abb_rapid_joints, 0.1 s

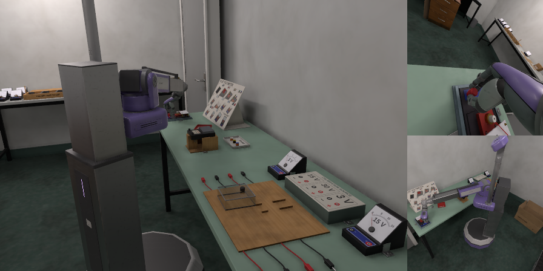R joints -33 79 282 38 -72 -86, 629 509 48, 0 0 -100, -32 95 0, 14, tips 15 32 121, 24 60 122, 7 62 123, -8 29 64, -17 31 57. Torso joints 696. Base. Camera -778 -1274 606, 67 68 -31, 71 -71 -4
MoveAbsJ [-33.0,78.9,282.0,37.7,-72.3,-85.5], vmax, fine, tool0;
g_MoveTo 13.8;
Set_thumb [15.2,32.4,121.5];
Set_index [23.8,60.4,122.3];
Set_middle [6.6,62.0,123.0];
Set_ring [-8.1,29.0,64.3];
Set_little [-17.2,31.0,56.7];
Set_torso [696.2];
Set_base [0.0,0.0,0.0];

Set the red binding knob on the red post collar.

MoveAbsJ [-33.8,78.3,246.6,34.6,-60.1,-68.3], vmax, fine, tool0;
g_MoveTo 0.1;
Set_thumb [16.2,39.3,119.5];
Set_index [23.3,57.2,121.4];
Set_middle [6.3,57.0,121.0];
Set_ring [-8.5,29.4,63.1];
Set_little [-16.2,30.7,57.5];
